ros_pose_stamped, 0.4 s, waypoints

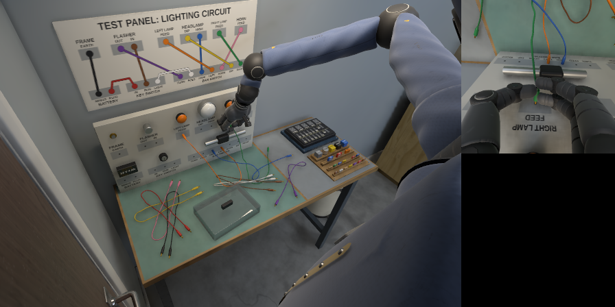R 844 -354 202, 42 -6 -90, 16 99 1, 0, tips 0 -14 159, 15 4 161, -15 9 161. Base. Camera 110 247 912, 57 -47 -68, -62 -79 3
pose: {position: {x: 0.8444, y: -0.3543, z: 0.2019}, orientation: {x: 0.079, y: 0.972, z: -0.013, w: 0.219}}
gripper: {position: 0.0000}
thumb: {thumb_x: 0.0000, thumb_y: -0.0137, thumb_z: 0.1591}
index: {index_x: 0.0152, index_y: 0.0041, index_z: 0.1610}
middle: {middle_x: -0.0152, middle_y: 0.0092, middle_z: 0.1615}
base: {forward: 0.0000, left: 0.0000, turn_left: 0.000}

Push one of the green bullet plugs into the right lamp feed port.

pose: {position: {x: 0.8505, y: -0.3548, z: 0.2009}, orientation: {x: 0.079, y: 0.972, z: -0.013, w: 0.219}}
thumb: {thumb_x: 0.0000, thumb_y: 0.0067, thumb_z: 0.1446}
index: {index_x: 0.0152, index_y: -0.0125, index_z: 0.1489}
middle: {middle_x: -0.0152, middle_y: -0.0114, middle_z: 0.1489}
